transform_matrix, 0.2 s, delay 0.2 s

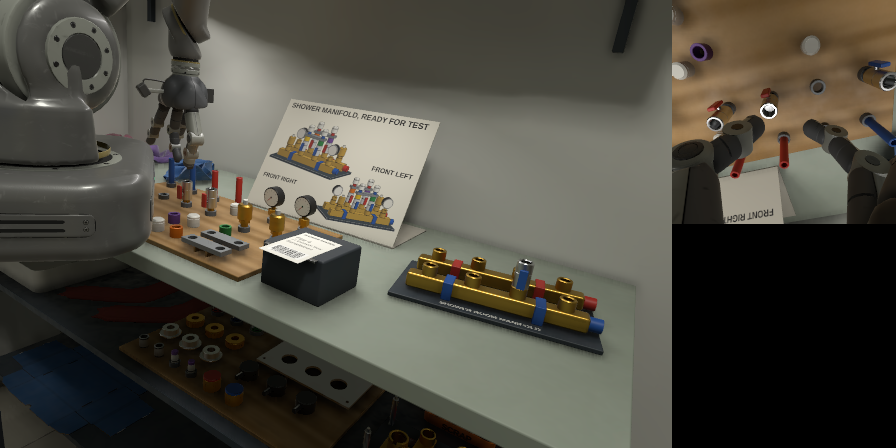R 224 535 125, -1 1 -100, -33 94 1, 41, tips 0 -33 176, 30 125 157, 0 31 178, -30 125 157. Camera 172 -561 330, 36 88 -30, 93 -34 12
matrix: -0.942 -0.334 -0.008 0.224 -0.334 0.942 0.007 0.535 0.006 0.010 -1.000 0.125; gripper: 0.041; thumb: 0.000 -0.033 0.176; index: 0.030 0.125 0.157; middle: 0.000 0.031 0.178; ring: -0.030 0.125 0.157

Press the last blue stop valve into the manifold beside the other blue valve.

matrix: -0.953 -0.303 -0.005 0.163 -0.303 0.953 0.015 0.611 0.000 0.016 -1.000 0.118; index: 0.030 0.125 0.156; ring: -0.030 0.125 0.156
